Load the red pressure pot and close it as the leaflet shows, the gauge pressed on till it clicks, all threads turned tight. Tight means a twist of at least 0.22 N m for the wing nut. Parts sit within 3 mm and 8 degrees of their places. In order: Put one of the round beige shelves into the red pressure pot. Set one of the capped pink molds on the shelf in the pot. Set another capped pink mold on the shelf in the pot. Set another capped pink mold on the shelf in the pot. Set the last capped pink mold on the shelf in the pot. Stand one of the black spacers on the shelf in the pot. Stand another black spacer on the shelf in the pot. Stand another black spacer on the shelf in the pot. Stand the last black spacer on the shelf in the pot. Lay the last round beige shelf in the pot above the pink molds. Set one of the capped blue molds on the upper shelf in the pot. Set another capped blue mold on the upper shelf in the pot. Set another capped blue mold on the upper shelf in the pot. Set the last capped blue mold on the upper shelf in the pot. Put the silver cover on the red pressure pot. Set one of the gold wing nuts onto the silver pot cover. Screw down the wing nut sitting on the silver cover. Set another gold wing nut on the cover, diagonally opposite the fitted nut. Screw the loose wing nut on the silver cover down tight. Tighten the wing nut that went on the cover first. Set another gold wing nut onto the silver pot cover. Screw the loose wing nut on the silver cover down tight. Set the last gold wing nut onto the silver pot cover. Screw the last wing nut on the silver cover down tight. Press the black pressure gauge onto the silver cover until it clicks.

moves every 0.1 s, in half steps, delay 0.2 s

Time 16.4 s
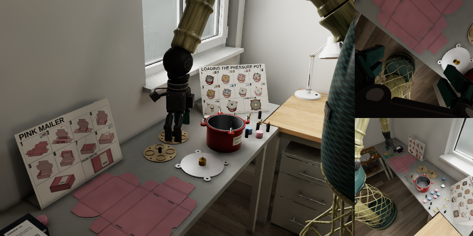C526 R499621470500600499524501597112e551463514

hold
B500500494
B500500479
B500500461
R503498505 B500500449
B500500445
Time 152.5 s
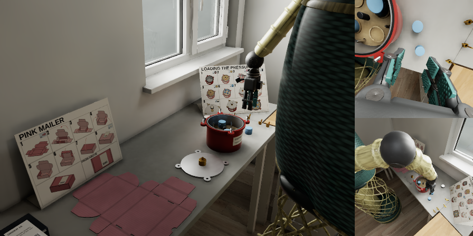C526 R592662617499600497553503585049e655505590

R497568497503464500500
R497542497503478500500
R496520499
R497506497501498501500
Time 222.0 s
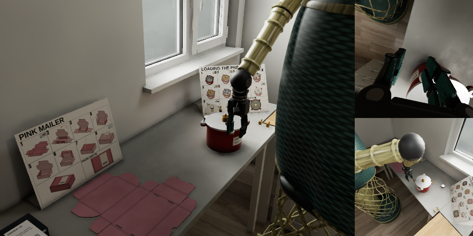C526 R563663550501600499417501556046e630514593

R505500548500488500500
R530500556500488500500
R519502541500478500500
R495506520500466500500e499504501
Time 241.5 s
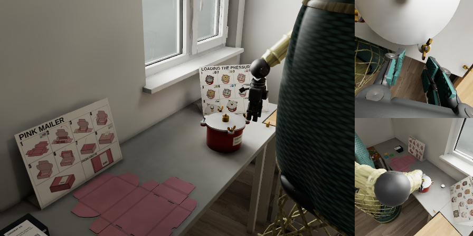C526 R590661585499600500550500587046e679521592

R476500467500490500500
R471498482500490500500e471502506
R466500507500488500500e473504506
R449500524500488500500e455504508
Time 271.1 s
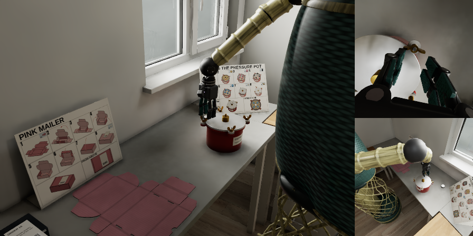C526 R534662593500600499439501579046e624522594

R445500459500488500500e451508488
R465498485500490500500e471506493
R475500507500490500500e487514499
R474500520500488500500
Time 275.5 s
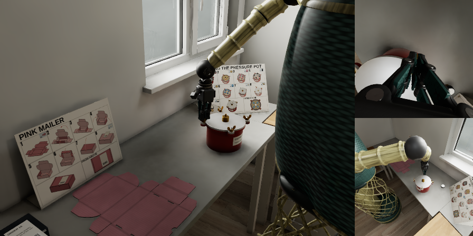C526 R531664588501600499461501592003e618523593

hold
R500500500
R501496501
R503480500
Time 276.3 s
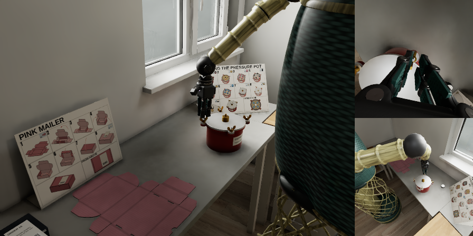C526 R531658589500600500462500593016e619519592

R514512586e529536515
R517534598e521546516
R515536600e516548515
R516538595e512554514
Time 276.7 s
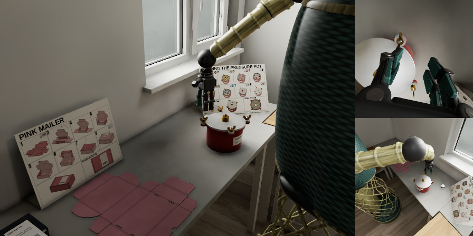C526 R533656604500600499462501593057e626520594

R518536597
R518536600
R515536600
R515538597e500558506
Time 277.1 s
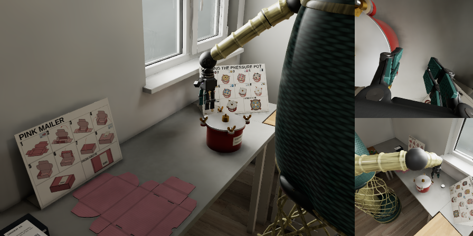C526 R537664625500600499462501593056e629531597

R515544591
R513558576
R506566556
R503556530
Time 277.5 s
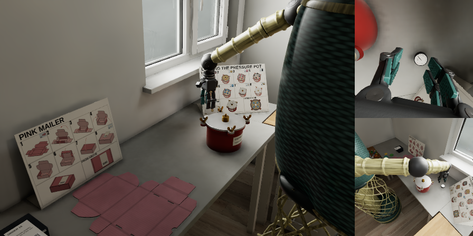C526 R540673646500600498462502593056e628544598

R500538508501500501500
R497516500
hold
hold
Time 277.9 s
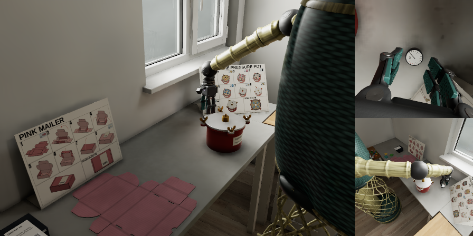C526 R542684652500600499463501593056e624555597

hold
hold
hold
R500498497
hold
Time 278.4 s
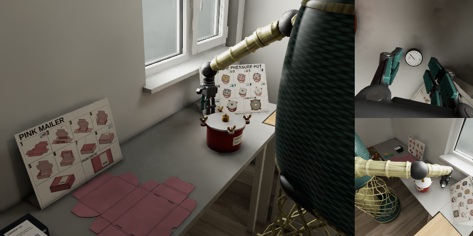C526 R541684652500600499462501593056e623556597

hold
R500514500
R500530500e496530499
R501542499
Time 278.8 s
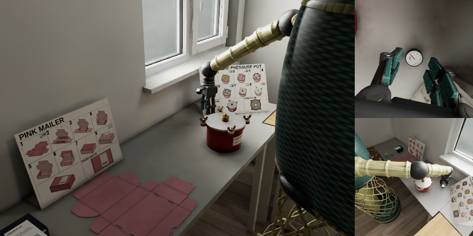C526 R541684652500600499462501593056e624556597

R501546501
R500542500
R499532499
R499516499
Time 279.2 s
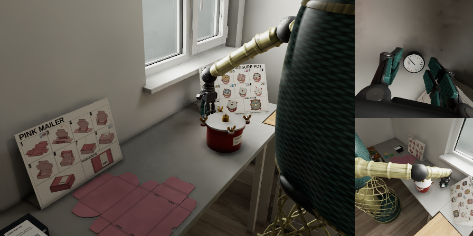C526 R541693652500600499462501593056e622562597

hold
hold
R500498500500500500480
hold
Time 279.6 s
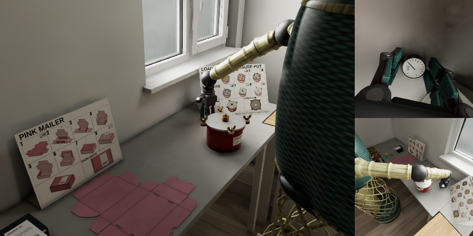C526 R541696652500600499462501593056e620566596

hold
hold
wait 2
R500482497500500500490
R500462497
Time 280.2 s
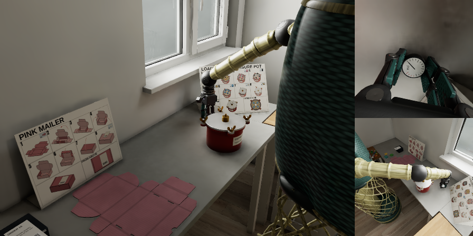C526 R541696652500600499462501593044e620566596

R500430500e523450507
R500404497
R501390493
R502392483499498499500e534422504
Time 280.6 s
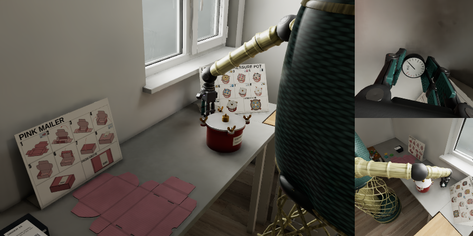C526 R541689652500600499462500593044e623559597

R509408457499494499500e543426503
R518428430500492500500e551422500
R522442410500488500500e551426497
R525452401499486499500e548436495
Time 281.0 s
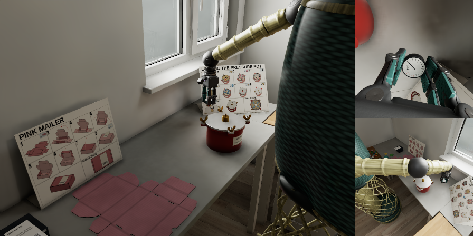C526 R542667647500600499461500592044e631542598

R524458398499488499500e542438492
R527460398499488499500e541442491
R526460399497486500500e536448490
R526458399497486500500e535452488
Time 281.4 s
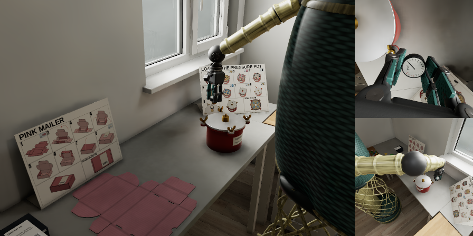C526 R548656627500600500453499588044e641527597

R524458398499488499500e530452487
R525464401499488499500e525456487
R521486411499486499500e512474492
R516512428499486499500e501494499
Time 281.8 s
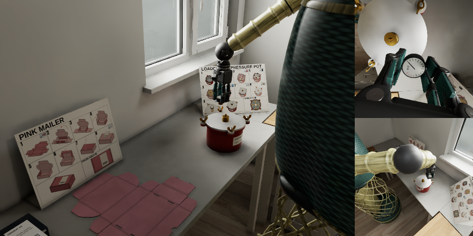C526 R553647606499600500444499583044e649515594

R509530457499488499500e492510503
R503534484499492499500
R500522494
hold
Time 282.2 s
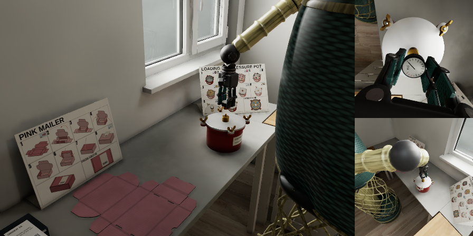C526 R557648591500600500437500577044e650512593

hold
R500498500
hold
hold
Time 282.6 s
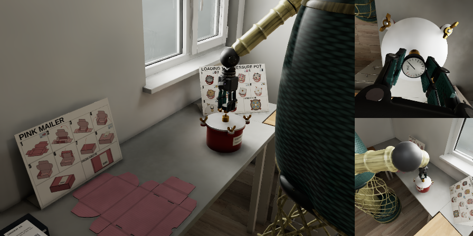C526 R557651590500600499435501576044e648514594

hold
R497500500
hold
hold
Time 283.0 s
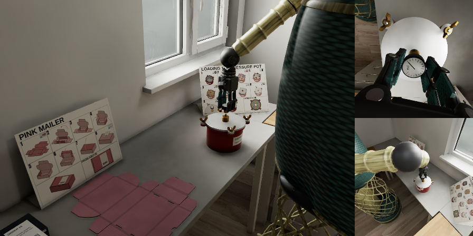C526 R557651590500600499435501576044e648514594

hold
R501498499
R503502500
R503508500
R501514501
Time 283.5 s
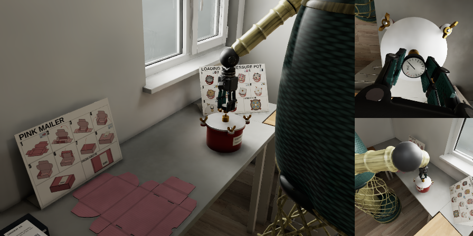C526 R557651590500600499435501576044e648514594

R501516501
R500514500
R500512497
R501508499
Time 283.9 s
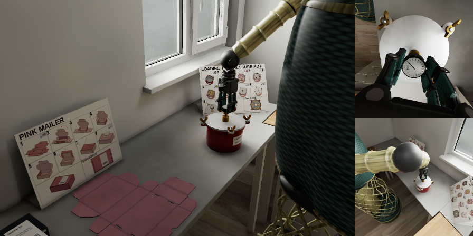C526 R557654591500600499435501576044e648515594

hold
hold
R501506499
R501512499
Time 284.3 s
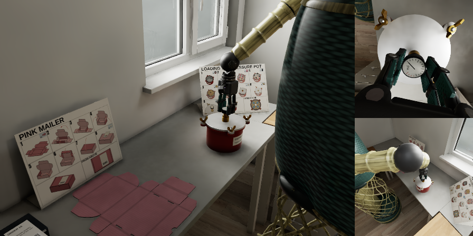C526 R557656591500600499435500576044e647516595

R501516499e499514504
R503520500
R500526500
R500534500
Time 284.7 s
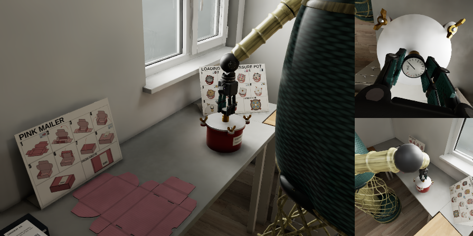C526 R557656591500600500436500576044e646517595

R501538499
R503544500
hold
hold
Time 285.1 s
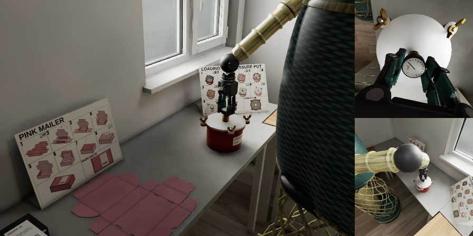C526 R557657591500600500435500576044e646517595

R503532500
R501520499
R501508499
R501498499e510504501
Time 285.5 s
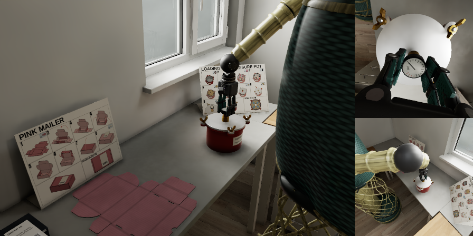C526 R557657591500600500435500576044e646517595

R501494499e510504501
R503494500e507500501
Re500496500
hold
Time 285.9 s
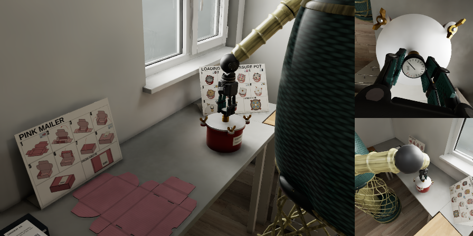C526 R557657591500600500435500576044e647517595

R503494500499500499512
hold
hold
R500500497
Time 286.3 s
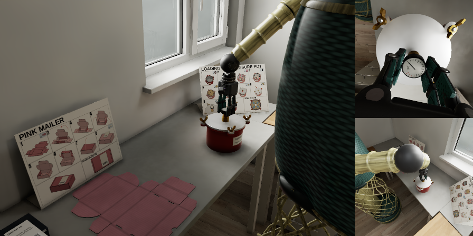C526 R557657591500600500435500576050e647517595

R497500497
R496486499
R500468497
R504442490e525468490
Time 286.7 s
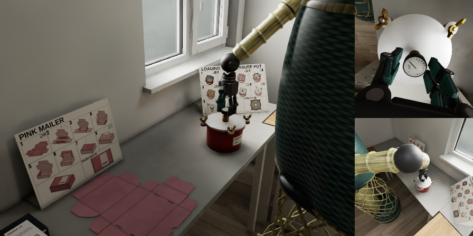C526 R557656590500600499435501576056e647517595

R507422480500500500514e535458485
R508416467e537450482
R511422458e533452481
R511444464
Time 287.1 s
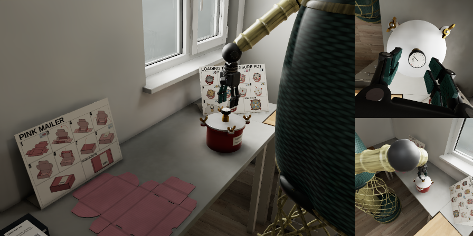C526 R558642588500600500435500576067e652510592

R507468477
R502486489
R501496499
hold
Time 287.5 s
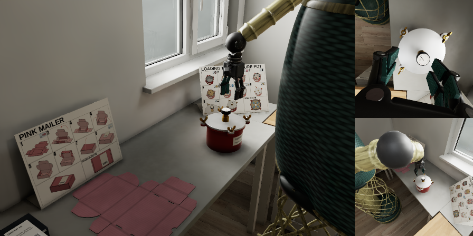C526 R560631581500600500435500576070e657502589

hold
hold
R499500499
R497500497
hold
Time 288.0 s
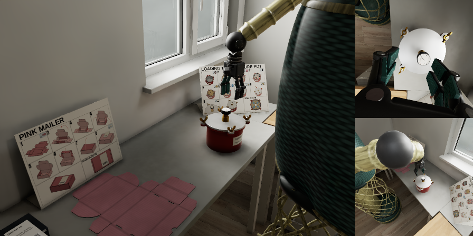C526 R561631581500600499435501576070e658501589

hold
hold
hold
hold
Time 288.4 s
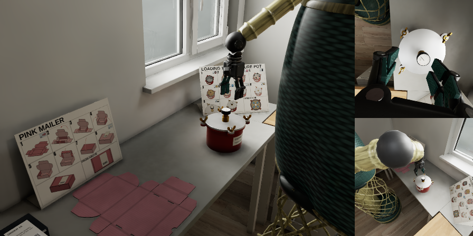C526 R560631581500600499435501576070e657501589

hold
hold
hold
hold
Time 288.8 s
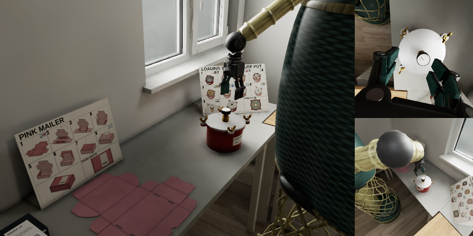C526 R560631581500600499435501576070e657501589

hold
hold
hold
hold
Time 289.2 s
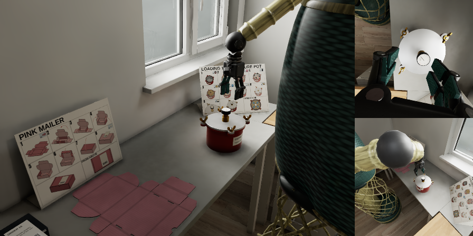C526 R560631581500600499435501576070e657501589

done
